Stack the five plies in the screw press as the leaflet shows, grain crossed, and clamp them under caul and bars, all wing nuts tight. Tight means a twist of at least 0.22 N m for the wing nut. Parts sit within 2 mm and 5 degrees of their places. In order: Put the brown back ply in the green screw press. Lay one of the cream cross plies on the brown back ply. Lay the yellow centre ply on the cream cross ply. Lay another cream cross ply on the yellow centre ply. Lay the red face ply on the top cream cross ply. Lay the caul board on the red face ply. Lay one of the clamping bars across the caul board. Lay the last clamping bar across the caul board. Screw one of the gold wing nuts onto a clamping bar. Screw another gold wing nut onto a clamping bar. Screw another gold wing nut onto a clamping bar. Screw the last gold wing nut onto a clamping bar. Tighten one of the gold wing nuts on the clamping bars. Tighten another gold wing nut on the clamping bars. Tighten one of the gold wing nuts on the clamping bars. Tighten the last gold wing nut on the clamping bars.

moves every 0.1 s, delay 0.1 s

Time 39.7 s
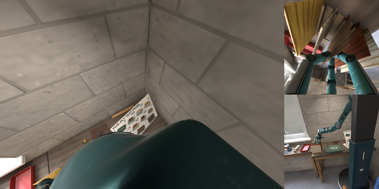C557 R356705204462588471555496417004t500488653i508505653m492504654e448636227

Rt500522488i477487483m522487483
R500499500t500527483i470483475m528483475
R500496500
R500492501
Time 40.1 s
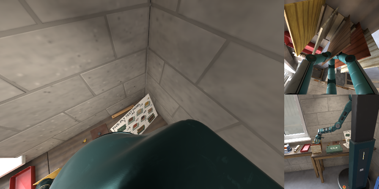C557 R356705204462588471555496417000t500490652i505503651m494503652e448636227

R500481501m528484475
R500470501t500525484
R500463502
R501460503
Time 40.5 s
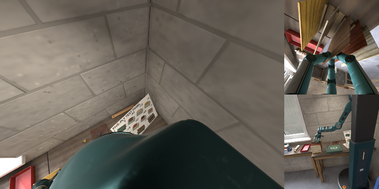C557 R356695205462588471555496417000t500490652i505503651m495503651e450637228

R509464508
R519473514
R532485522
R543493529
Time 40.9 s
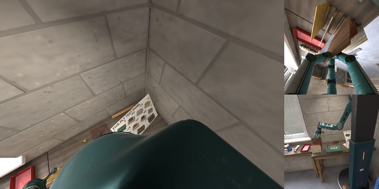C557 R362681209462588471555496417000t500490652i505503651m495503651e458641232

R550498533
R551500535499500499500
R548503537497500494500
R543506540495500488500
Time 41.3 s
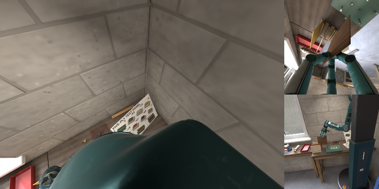C557 R383680224463588470555495417000t500490652i505503651m495503651e477647239

R537511541490500480500
R533516540485500475500
R531523536479501475500
R530530530475502478500
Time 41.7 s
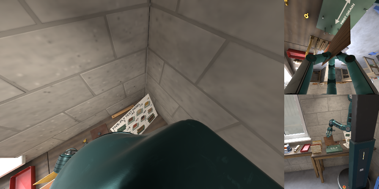C557 R400685240490588454549464421000t500490652i505503651m495503651e476647245

R526536521473503486500
R521538513473505494500
R514532505479505499500
R506521501488504502500
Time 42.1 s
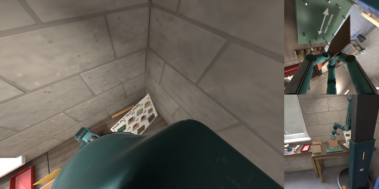C557 R411700247500563422536427442000t500490652i505503651m495503651e475646250

R502511500495502501500
R500504499499501500500
hold
R501500500
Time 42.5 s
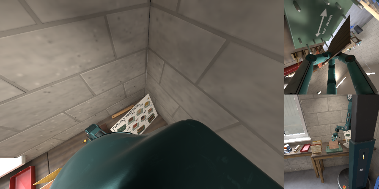C557 R412704247497556417536423446000t500490652i505503651m495503651e475646251

hold
hold
hold
R499502500
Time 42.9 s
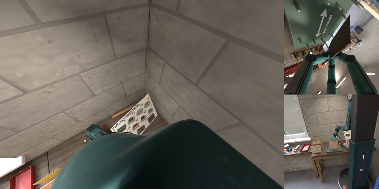C557 R412704247497557418535424446000t500490652i505503651m495503651e475646251

R500504500
R500507500501500500500
R500509499
R500510499501499500500
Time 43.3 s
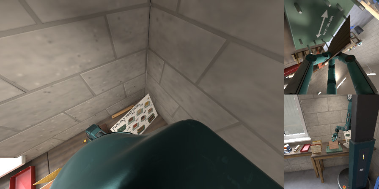C557 R412707247497557418535424445000t500490652i505503651m495503651e475646251

R501510500501499500500
R500508500501500500500
R500505499
R500502500501500500500
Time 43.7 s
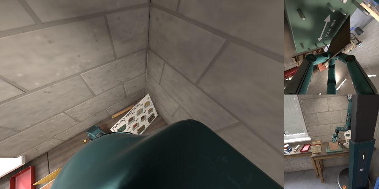C557 R412710247498558419536425445000t500490652i505503651m495503651e474646251

hold
hold
R500502500501501499500t500519489i478487484m522487483
R499503500503501499500t500507497i492495495m508495495
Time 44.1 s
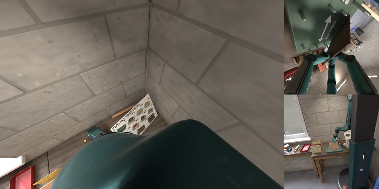C557 R412711247498559419536425444000t500490652i505503651m495503651e474646251

R497505501505502498500t500499500i501500500m499500500
R496508502508503496500t500499500
R496511502510504495500t500499499i501501499m499501499
R495513502512504494500t500499499i502501499m498501499
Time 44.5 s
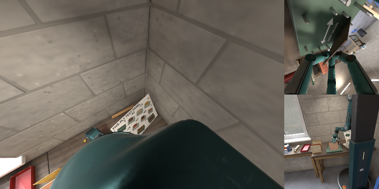C557 R411714248498566425530429436003t500487653i507504652m493504652e474646250

R495516502514504493500t500496499i505503500m494503500
R494517502515505493500t500489499i510506501m488507501
R495518501515506493500t500483499i515509502m482511501
R495517501514505493500
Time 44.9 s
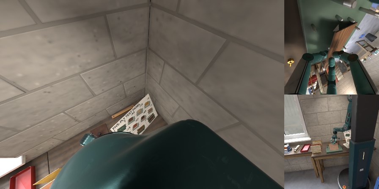C557 R409721249501580441518441421019t500479652i514508652m485509652e470646248

R496514501511504494500t500494500m493504500
R496511502508503496500
R496506504505501498500t500502500
R497501505
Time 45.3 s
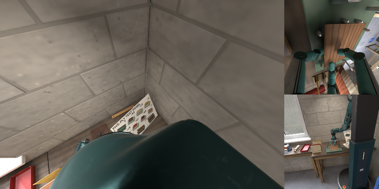C557 R407728250505588453509453412041t500470652i524514653m475514652e465644247

R496498506499500500500t500501500
R496495507497501500500t500501500
R496487509492500499500
R496480510488500499500
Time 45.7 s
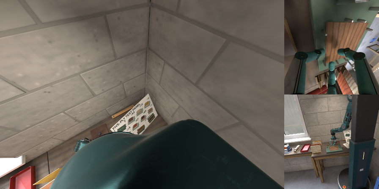C557 R405725253505586448509448415040t500471652i524514653m475514652e463643250

R496480509488500499500
R497485506491500499500
R498491503495500499500
hold
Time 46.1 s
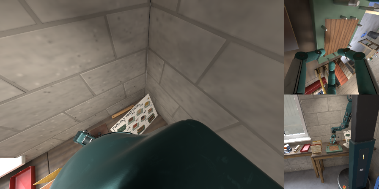C557 R404718256506578438508438422040t500471652i524514653m475514652e460642254

hold
hold
hold
R503496494503498502500t500504500i495497499m504498500
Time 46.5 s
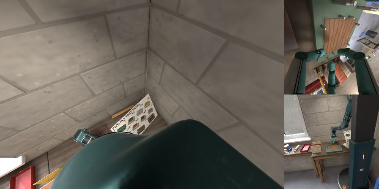C557 R404718256506578437508437423040t500471652i524514653m475514652e459642254

R505492484506496503500
R505489467513493507500t500504500
R503486453518492512500t500504500m504498500
R498487444520493517500t500502499i497499499m503499499
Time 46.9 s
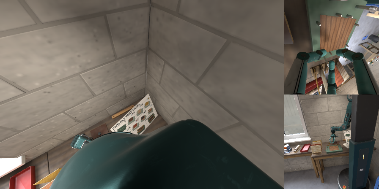C557 R405714246504586450519450415031t500475652i519511652m479512652e472646244

R491491439518494522500t500508497i488493495m511493495
R484497439513494526500t500501500i499500500m501499500
R479501441508494527500t500506498i493496497m508496497
R476503443501492528500t500497502i506503503m496502503
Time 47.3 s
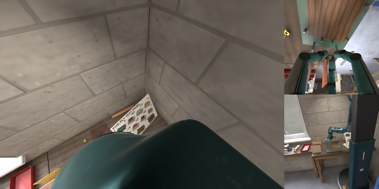C557 R399711221477593472538482409019t500480651i514508650m485509650e483648239

R475505446497490527500t500501500i498499500m502499500
R477508456495491521500t500497502i505503503m495503503
R479510466495493514500
R482512477496496507500m497502501
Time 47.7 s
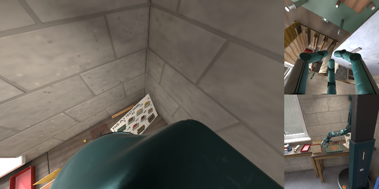C557 R388713200451580465553496415021t500480652i515509652m484509652e480648236

R485511486498499503500
R490508493
R494506496
R497503499
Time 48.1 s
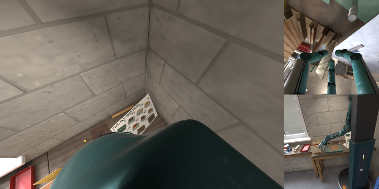C557 R383717194448576462555496417025t500479652i518510653m482511652e475646232

hold
hold
hold
hold
Rt500505500i495497500m504498500
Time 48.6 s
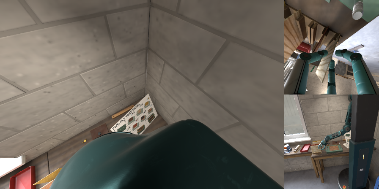C557 R382718194448576462555496417025t500479652i518510653m482511652e474646232

hold
Rt500505500i495497500m504498500
Rt500505500i495497499m504498500
Rt500505500i495497499m504498500
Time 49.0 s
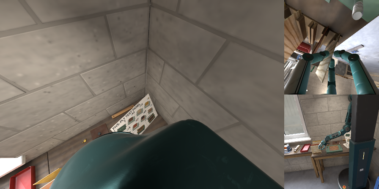C557 R382718194448576462555496417014t500485652i512507653m486508652e474646232

Rt500505500i495497500m504498500
Rt500505500i496498500m504497500
Rt500501500i501500500m504497500
Rt500499500m505497500
Rm505497499
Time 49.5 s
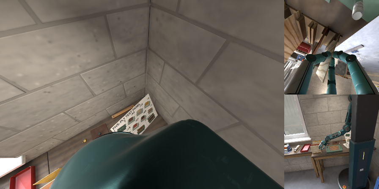C557 R382718194448576462555496417006t500488653i509505653m490506653e474646232

Rt500502499i499500499
Rt500512494i487493493m511493492
Rt500521488i477487484m521488483
Rt500526483i471483476m528484475
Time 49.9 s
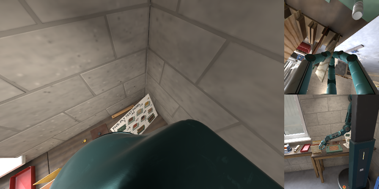C557 R382718194448576462555496417001t500489652i507504651m494503652e474646232

R500498500t500525484
R500494500i474485478m527484477
R500485500m527484476
R499474501
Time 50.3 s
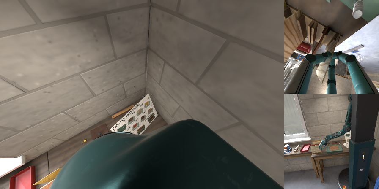C557 R382716194448576462555496416000t500490652i506503650m495503651e475647233

R499464502
R500459503
R506461506
R516469512
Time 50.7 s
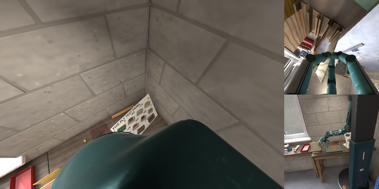C557 R382700195448576462555496417000t500490652i506503650m495503651e480648235

R529481520
R542491529
R550497534499500500500
R552499534
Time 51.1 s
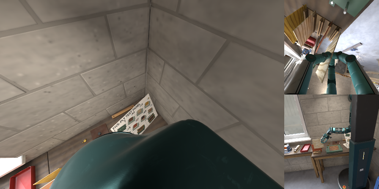C557 R400693207448576462555496417000t500490652i506503650m495503651e498648245

R546500529496503500500
R537500522491509499500
R525499513484515499500
R514498504479520499500
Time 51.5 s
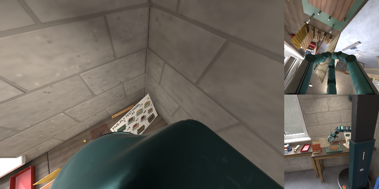C557 R415692216445573459547487413000t500490652i506503650m495503651e516644254

R508497500475523499500
R506496499474525499500
R506495500474525499500
R505494500473525499500
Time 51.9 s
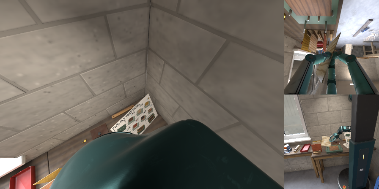C557 R419690217430558457515453413000t500490652i506503650m495503651e520642257

R504494502473525500500
R503494503473525500500
R503495505473524500500
R503498507473524500500
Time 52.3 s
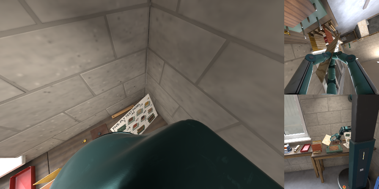C557 R420687218416542466486422439000t500490652i506503650m495503651e522640261

R504502508472524500500
R505507510472523499500
R505513512472523499500
R506520514471522498500
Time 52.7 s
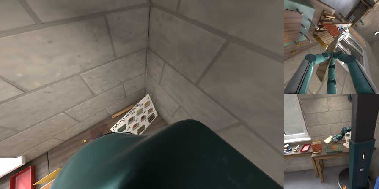C557 R421689222406531484471406484000t500490652i506503650m495503651e525638263

R508528516471520497500
R510535516473519496500
R509534514479515496500
R506526510486510497500
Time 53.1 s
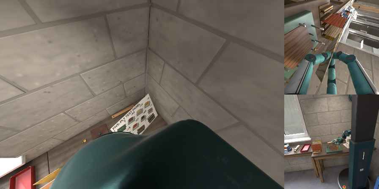C557 R425702230405533500469411532000t500490652i506503650m495503651e530638254

R503516505492505498500
hold
R501501500499500500500
hold
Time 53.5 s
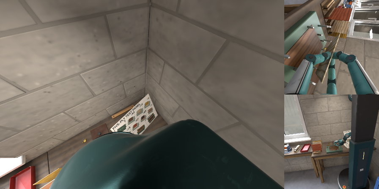C557 R426708232406534503470415544000t500490652i506503650m495503651e530638250

hold
hold
R499502500
R499505500
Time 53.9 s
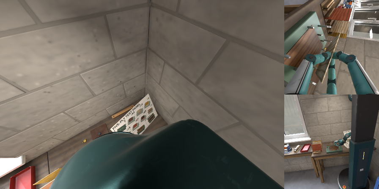C557 R426708232406534503470415544000t500490652i506503650m495503651e530638250

R499508501
R499510501500501499500
R498511501
R498511501501500499500
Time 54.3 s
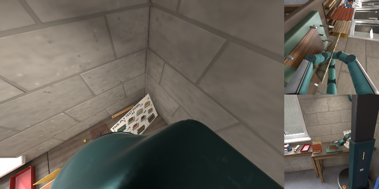C557 R426712232406535504470415544000t500490652i506503650m495503651e528640249

R499509501
R499505501
hold
R500501500
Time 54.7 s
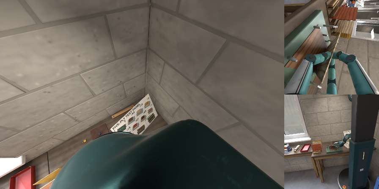C557 R425715233407536504469415544000t500490652i506503650m495503651e526640248

hold
hold
R500500500500500499500t500519489i480488484m521488483
R500501499501499497500t500507497i493496496m508495496
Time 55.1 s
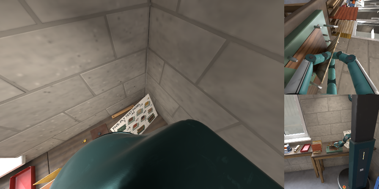C557 R426715233407537504468416543000t500490652i506503650m495503651e526640248

R499502498502498495500t500499500i501500500m499500500
R499503498503498493500t500499500
R499504498504497490500t500499499i501501499m499501499
R498505497505496487500t500499499i501501499m498501499
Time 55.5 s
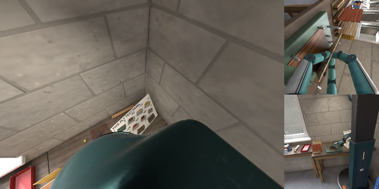C557 R425717232411546502458418539003t500487653i507504651m493504652e524641248

R497506497505496485500t500495499i505503500m494503500
R497507497506496484500t500488500i511506502m488507501
R497507497506495483500t500483500i516509502m485509501
R497508496506495483500t500488501m488507501
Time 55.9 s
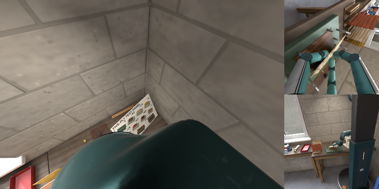C557 R425720230424565501437427528025t500476652i517510652m483510652e517644247

R497509496506496483500t500495501
R497510497507495483500
R497510497506495483500
R498509496506496485500t500500499
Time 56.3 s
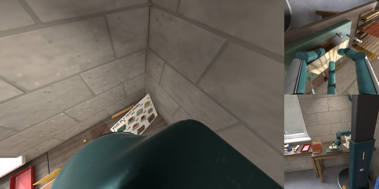C557 R424725229445583504418445516040t500470653i524514652m476514652e504647245

R499507496505497488500
R500505495503497491500
R502502495
R504500495t500502500
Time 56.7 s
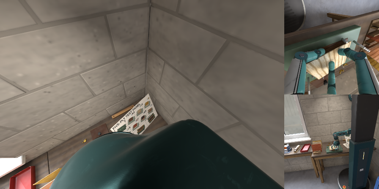C557 R425727227454589506412454511040t500470652i524514652m476514652e496648243

R505497495500500501500i497498499m503498499
R505494494500500503500t500506498i492496497m508496497
R506487493501500508500t500501500i500500501m499501500
R507481493502500512500t500499501
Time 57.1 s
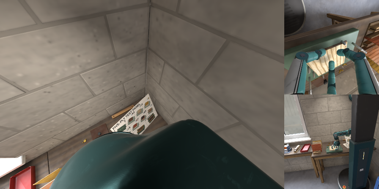C557 R427724224449586507415448510031t500474651i520512651m480511651e501648245

R507481495501500512500
R505485497501500509500
R503492498500500505500i501501500
hold
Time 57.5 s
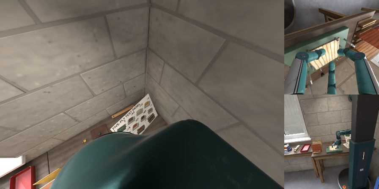C557 R428717223438578508423437510039t500472653i524514653m476514652e507646250

hold
R499500500
hold
hold
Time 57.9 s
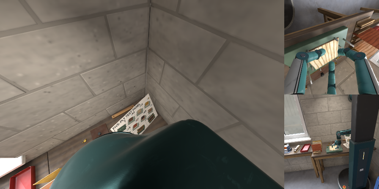C557 R429717223438578508423437510040t500472653i524514653m475514652e507646251

R494496500503496500500t500504500i497498500m502499501
R486492499505490500500t500506500i495497500m504498501
R475487497509483500500t500506500m504498500
R465482498512477501500t500502499i498499499
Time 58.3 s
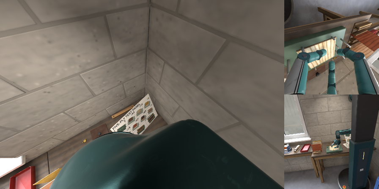C557 R422714222437577504423437493031t500477653i521512653m478513653e503647248

R459480498514473501500t500505498i494496497m507496497
R456480498516470500500t500501500i498499500m502499500
R455481499516469500500t500503499i497498499m503498499
R455482500515469501500t500506498i493496497m507496497
